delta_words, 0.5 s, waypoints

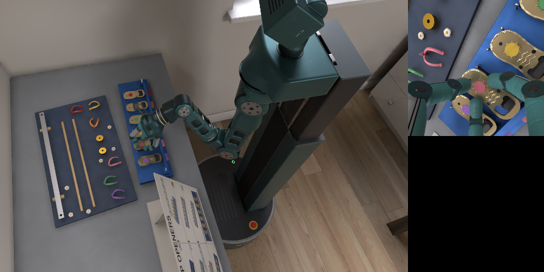R -148 1067 562, -39 91 -14, 87 41 28, 28, tips 0 -16 149, 22 13 152, -21 12 152. Base. Camera 1135, 7 87 49, 100 -9 0

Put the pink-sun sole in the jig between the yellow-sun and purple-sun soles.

R right 3 down 7 away 2 tipright 1 close 17t500502499i485492493m514492493 B500500500
